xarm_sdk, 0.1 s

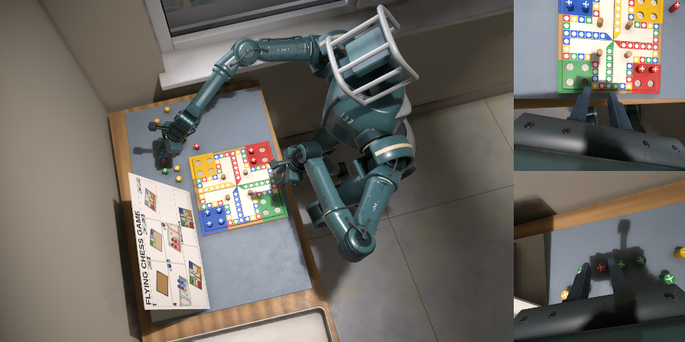R 719 -130 88, 56 -4 -83, -7 -100 1, 30. L 357 120 147, 36 -13 -92, -28 -96 2, 29. Base. Camera 589 673 1576, -11 -38 -92, -95 31 -2
right.set_servo_cartesian([719.5, -130.4, 87.9, 179.6, -33.9, -3.9])
right.set_gripper_position(228)
left.set_servo_cartesian([357.1, 119.9, 147.3, 178.6, -22.4, -16.0])
left.set_gripper_position(227)
base.move(0.0, 0.0, 0.0)

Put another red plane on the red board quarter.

right.set_servo_cartesian([724.7, -127.2, 65.4, 179.6, -34.8, -10.8])
left.set_servo_cartesian([351.0, 143.7, 152.5, 178.7, -21.9, -23.1])
